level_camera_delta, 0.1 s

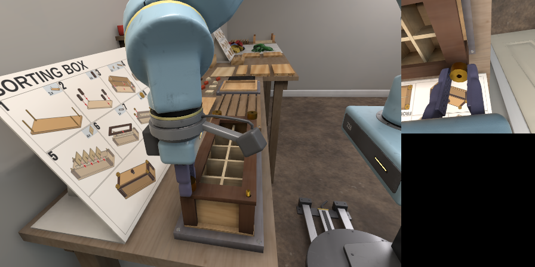R -36 210 248, 0 100 0, -15 0 -99, 23. Base. Camera 297, -3 46 89, 100 7 0

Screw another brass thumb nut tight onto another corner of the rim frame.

R496502500500557499477 B500500500
